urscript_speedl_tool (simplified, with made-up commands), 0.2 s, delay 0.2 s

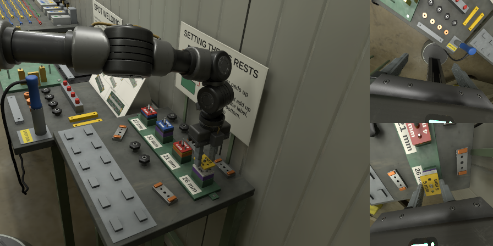R 116 588 741, 0 100 0, 85 0 53, 39. L -630 334 1094, 0 100 0, 79 0 -61, 110. Base. Camera 683, 5 53 84, 100 -10 0

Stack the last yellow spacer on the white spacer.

right: speedl(in_tool([-0.002, 0.001, 0.030, 0.00, 0.00, 0.00]), a=5)
right: rq_move(189)
left: speedl(in_tool([0.000, 0.000, 0.000, 0.00, 0.00, 0.00]), a=5)
left: rq_move(0)
set_base([0.000, 0.000, 0.00])
